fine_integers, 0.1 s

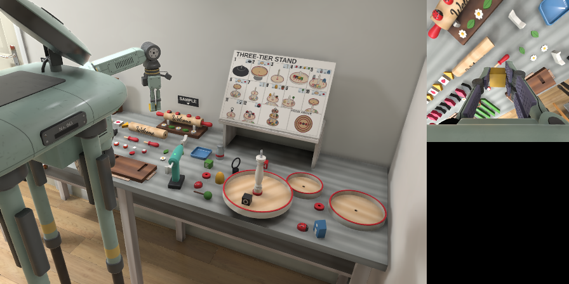R 733 107 198, 0 0 -100, -66 -75 0, 29. Base. Camera -460 -735 816, 79 36 -49, 42 -91 1
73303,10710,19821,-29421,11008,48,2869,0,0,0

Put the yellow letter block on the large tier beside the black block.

73309,10732,19830,-29423,11006,51,2503,-1741,-3253,1
